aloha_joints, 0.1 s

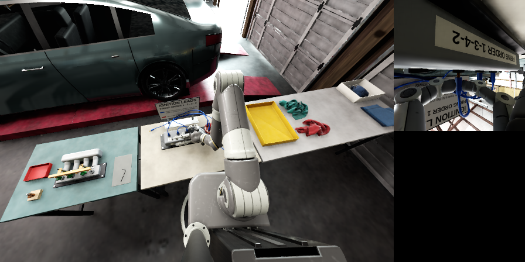R joints -3 63 2 129 -15 -88 -72, 546 221 820, 60 69 -40, -74 67 3, 7, tips 0 -17 156, 30 126 156, 0 12 159, -30 126 156. Torso joints 798. Base. Camera 9 154 1653, 54 -2 -84, -3 -100 0
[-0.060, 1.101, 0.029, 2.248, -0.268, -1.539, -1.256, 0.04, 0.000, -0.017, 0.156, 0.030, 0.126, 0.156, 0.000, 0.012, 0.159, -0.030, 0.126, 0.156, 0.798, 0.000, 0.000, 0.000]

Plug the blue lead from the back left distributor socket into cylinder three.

[-0.060, 1.122, 0.031, 2.230, -0.266, -1.539, -1.256, 0.00, 0.000, -0.004, 0.150, 0.030, 0.126, 0.156, 0.000, -0.010, 0.146, -0.030, 0.126, 0.156, 0.797, 0.000, 0.000, 0.000]
